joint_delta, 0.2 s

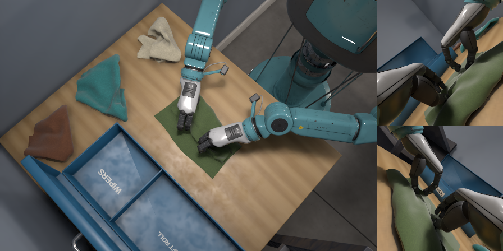R joints 36 25 -35 87 34 -37 2, 617 -133 872, 37 20 -91, 80 43 42, 13, tips 16 33 125, 21 61 125, 4 61 125. L joints 57 11 -68 73 8 -37 48, 625 -42 875, 37 -21 -91, -80 43 -42, 13, tips 15 -32 125, 21 -60 125, 4 -60 125. Torso joints 318. Base. Camera 821 64 1773, -21 -20 -96, -70 72 1

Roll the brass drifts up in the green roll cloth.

R509496495481507509491502t499498500i500500500m500500500 L503494499479502513497503t499502501i500501499m500500500 B500500500
